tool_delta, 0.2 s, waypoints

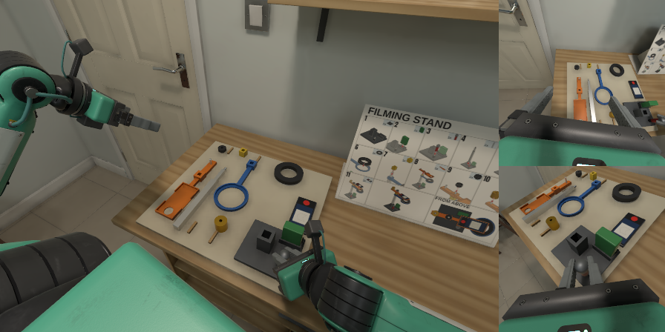R 77 514 261, -31 68 66, 90 -1 43, 22. L -259 292 485, 46 67 58, 79 -1 -61, 110. Base. Head 34 42. Camera 600, 0 67 74, 100 0 0

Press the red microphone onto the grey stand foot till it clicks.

R500500501500500500478 L501500500 B500500500
